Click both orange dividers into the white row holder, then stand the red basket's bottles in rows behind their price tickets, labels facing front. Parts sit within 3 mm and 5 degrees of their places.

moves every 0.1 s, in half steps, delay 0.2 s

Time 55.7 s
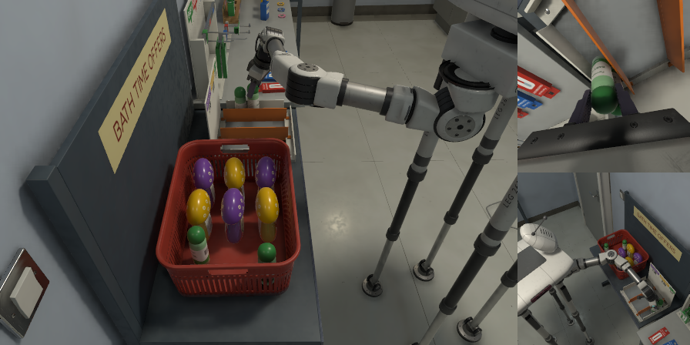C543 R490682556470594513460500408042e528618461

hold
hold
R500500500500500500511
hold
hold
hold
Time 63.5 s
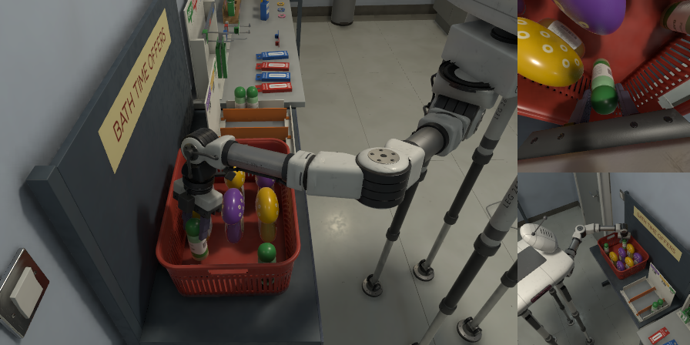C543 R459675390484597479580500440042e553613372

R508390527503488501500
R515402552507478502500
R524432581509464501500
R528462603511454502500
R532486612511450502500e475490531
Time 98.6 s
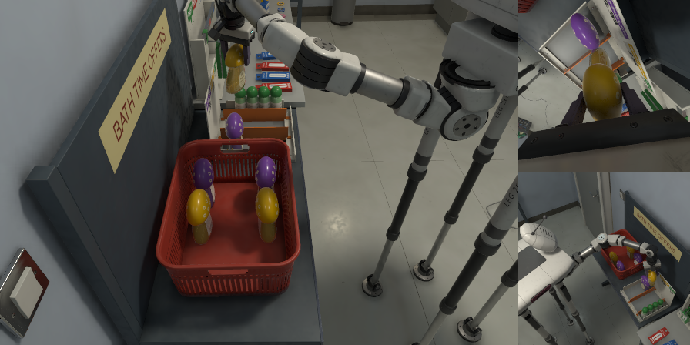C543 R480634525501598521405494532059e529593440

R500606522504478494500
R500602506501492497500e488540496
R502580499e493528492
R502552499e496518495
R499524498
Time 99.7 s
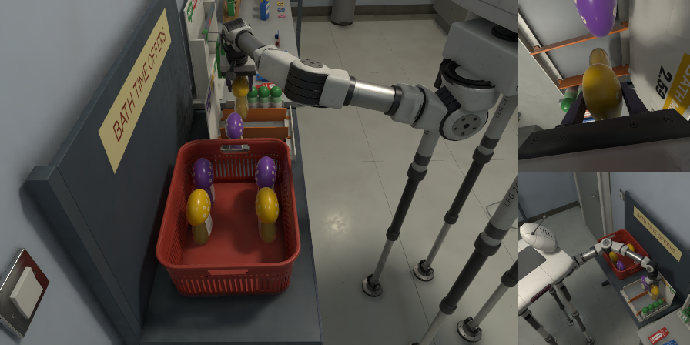C543 R481665535500596527400500500059e526605441

R489556500
R487560501
R487558501
R489548500
R491536499
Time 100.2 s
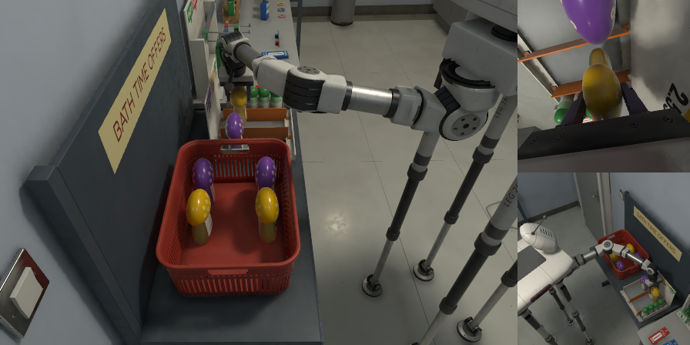C543 R479676535501596526400501500059e525611442

R493524498
R497512499
hold
hold
R500502500500500500510
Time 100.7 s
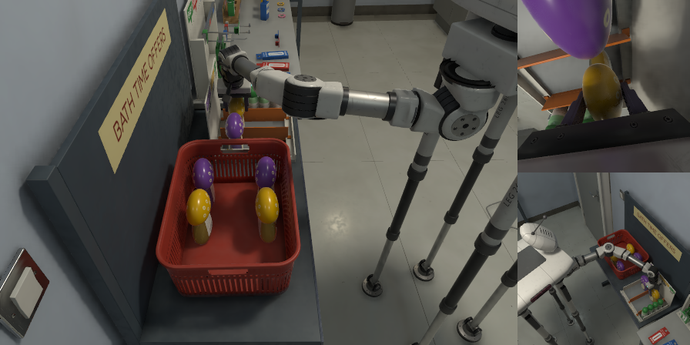C543 R477685535500596527400500500059e524616444

R500502500500500500506
hold
hold
hold
hold
hold
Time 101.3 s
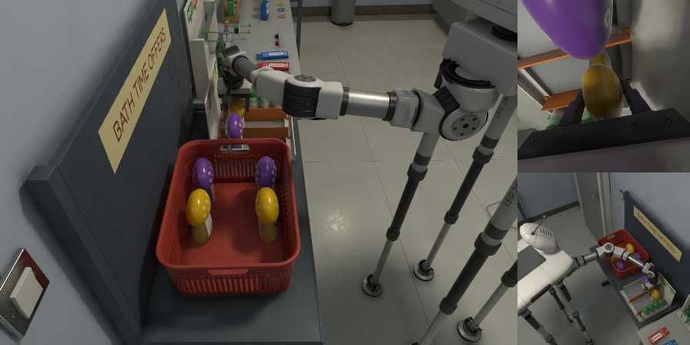C543 R477685535500596527400500500065e524616444

hold
R500474500
R500448496
R505430473
R511430444
R517434416500498500500
R522442400
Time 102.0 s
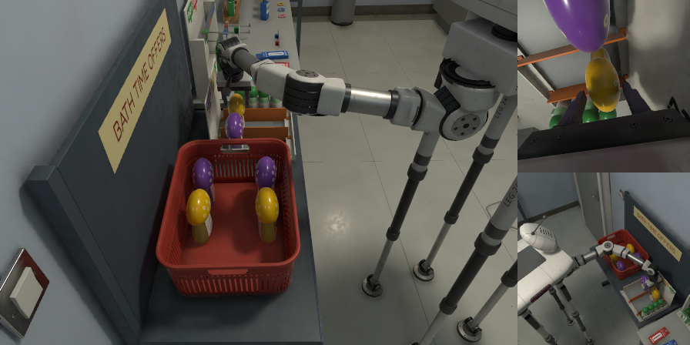C543 R477676533500596527400500500065e525611441

R523452391501498497500
R523462386499498498500
R524476384499498498500
R523486382
R523494380499498498500e546496397
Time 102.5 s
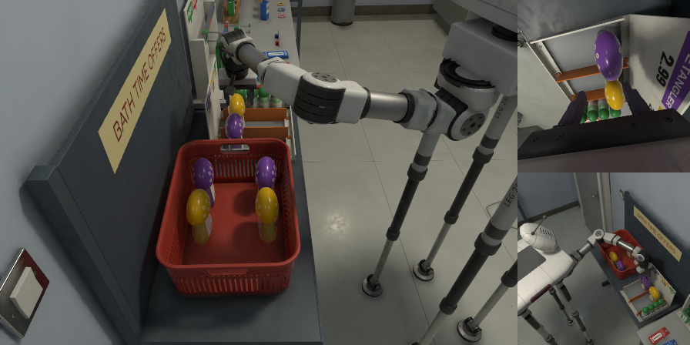C543 R482661506499596527400500498065e530600414

R525498379
R525500381500498500500
R525500381500498500500
R525502379499498498500
R525504379499498498500
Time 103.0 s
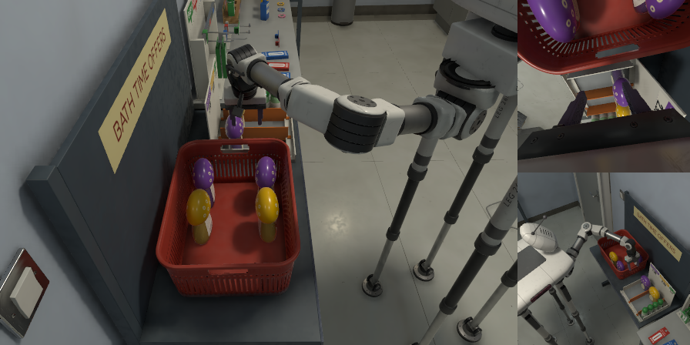C543 R489659475498596527400499496065e544597387

R525506381499498498500e573512427
R525508381500498500500e575516433
R523512382500498500500e579516438
R523516382499498498500e576516447
R521518387499498498500e571518456
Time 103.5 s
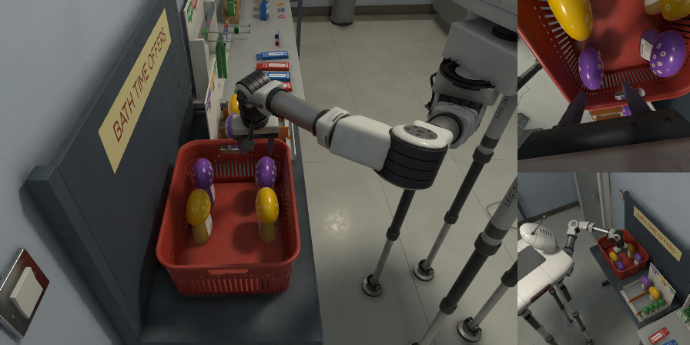C543 R496660443498596527400499494065e564599366

R521518398e567520462
R519516420498498501500
R513512444
R506506472
R501502491
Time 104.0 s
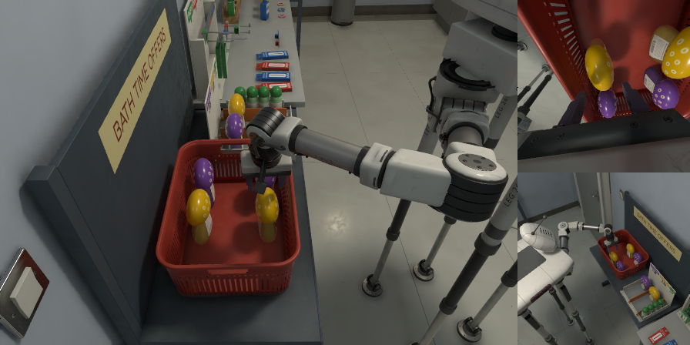C543 R502664416498596527400500493065e582604355

hold
hold
R500518504500498500505
R500536511
R499548515
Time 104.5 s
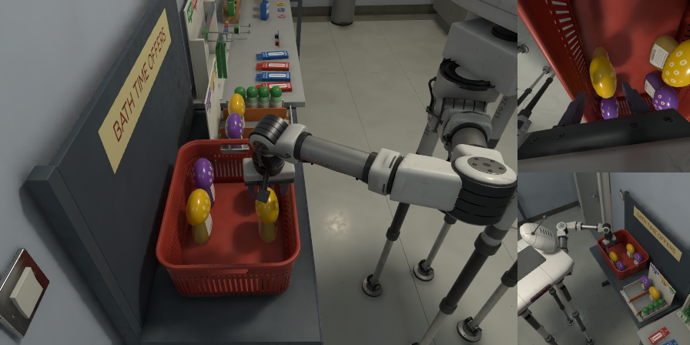C543 R503665411497596527400499492065e584604354

R499552515500498500500
R499552513
R499548513
R498540511
R499530509
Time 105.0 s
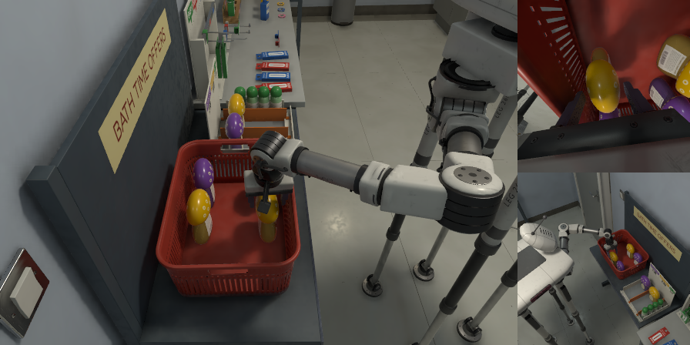C543 R503678415497596527400499490070e582609354

R500516504
hold
hold
R500500500500500500487
hold
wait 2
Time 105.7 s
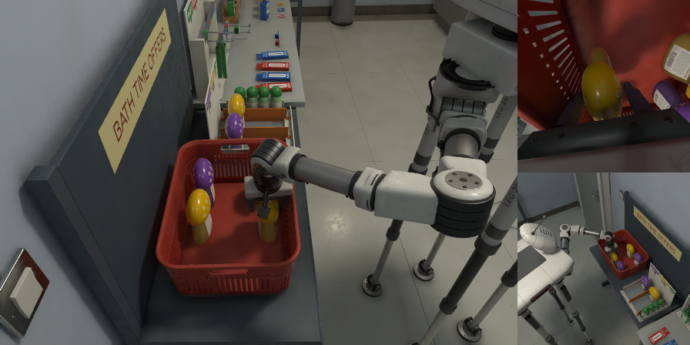C543 R502684416497596527400499490070e580612354

hold
hold
R500474500500500500494
R500444500
R500412500500500500494
R500392500e510458505
